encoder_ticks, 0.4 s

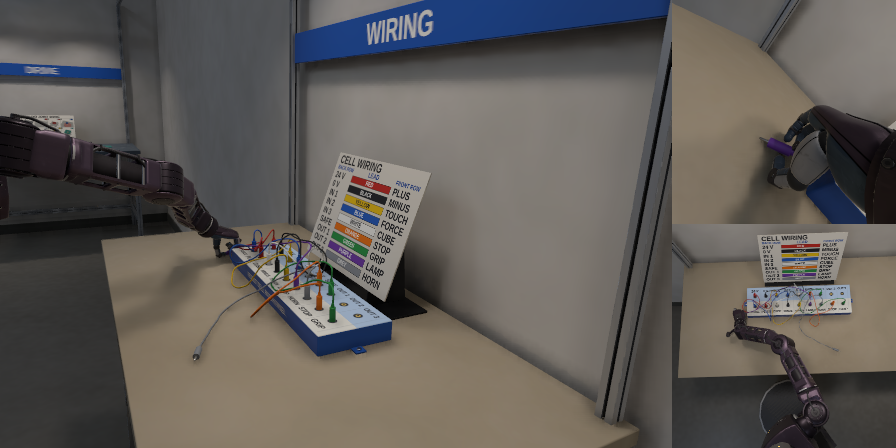R joints 73 20 -109 52 31 -47 97, 689 -182 8, 21 -7 -97, 88 -41 22, 13, tips 14 22 91, 14 57 92, 5 37 62, -8 34 56, -18 32 50. Torso joints 692. Base. Camera -501 -1035 481, 89 38 -25, 40 -92 3
2878,2278,813,2637,2406,1509,3149,13,14,22,91,14,57,92,5,37,62,-8,34,56,-18,32,50,692,0,0,2048

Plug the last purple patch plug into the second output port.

2879,2278,812,2636,2406,1509,3150,4,14,27,91,16,49,92,5,37,62,-8,34,55,-17,32,50,692,0,0,2048
